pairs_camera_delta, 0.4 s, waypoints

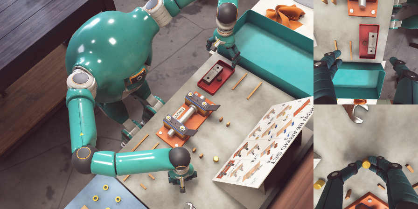R 98 286 1199, 11 49 87, -99 13 5, 13, tips 0 -16 145, 12 14 147, -12 14 146. L 267 -200 1278, 10 49 87, -74 -55 40, 115, tips 0 66 145, 12 -65 147, -12 -65 147. Base. Camera 1209, -11 -49 -86

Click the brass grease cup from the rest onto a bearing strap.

R: position x=-1 y=-7 z=-12 rotation rx=+0.0 ry=-0.2 rz=+0.3 grip=-13 thumb thumb_x=+0 thumb_y=+11 thumb_z=-4 index index_x=+0 index_y=-9 index_z=-3 middle middle_x=+0 middle_y=-7 middle_z=-3 | L: position x=+0 y=+0 z=+0 rotation rx=+0.1 ry=+0.1 rz=-0.4 grip=+1 thumb thumb_x=+0 thumb_y=+0 thumb_z=+0 index index_x=+0 index_y=+0 index_z=+0 middle middle_x=+0 middle_y=+0 middle_z=+0 | base forward=-1 left=+0 turn_left=+0.0
